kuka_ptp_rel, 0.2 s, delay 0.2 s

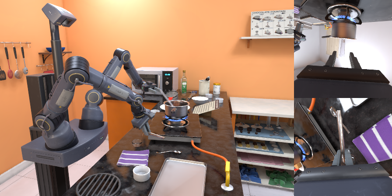R joints -3 42 28 101 -36 35 73, 477 34 974, 16 39 -91, -35 -84 -42, 12. L joints 24 26 -52 100 86 99 42, 420 468 1106, 84 -52 -16, 53 85 0, 42. Torso joints 546. Base. Camera 814 -1003 1430, -30 92 -24, 95 30 -1

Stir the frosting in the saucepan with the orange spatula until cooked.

R: GRIP(0.0)
L: PTP_REL {A1 -1.05, A2 0.27, A3 0.77, A4 0.86, A5 1.40, A6 -1.58, A7 -0.34}
